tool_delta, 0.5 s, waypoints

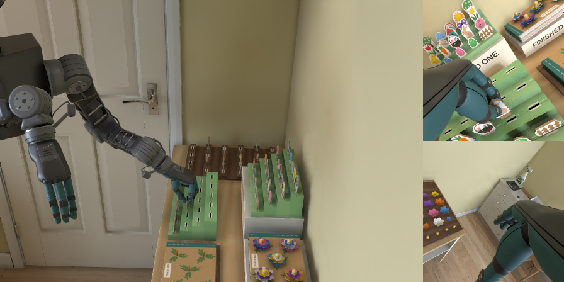R -318 688 860, 0 100 0, 48 0 -88, 96, tips 15 -12 123, 21 106 124, 4 106 125, -13 107 122. L -70 1043 1311, 12 99 0, -99 12 2, 0, tips 15 -39 124, 24 -52 125, 6 -53 125, -10 -43 55. Base. Camera 1151, 1 53 85, 100 -1 0

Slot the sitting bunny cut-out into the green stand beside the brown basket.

R500500500 L499502513500500500500t501490496i499506498m500506497r500500500 B500500500
